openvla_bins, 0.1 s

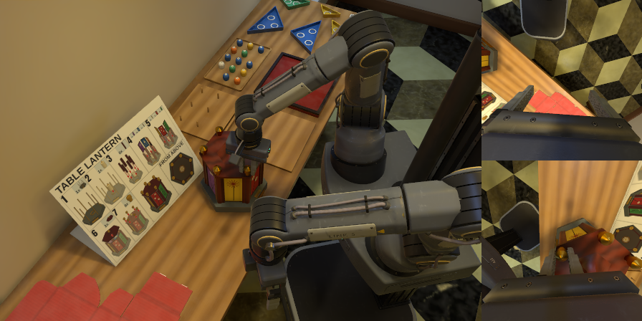R 20 23 1228, 0 61 79, -95 -24 19, 23. L 50 240 908, 0 61 79, 20 77 -60, 110. Base. Camera 1987, 0 -61 -79

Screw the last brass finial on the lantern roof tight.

128 128 128 128 105 98 87 128 128 128 128 128 128 255 128 128 128
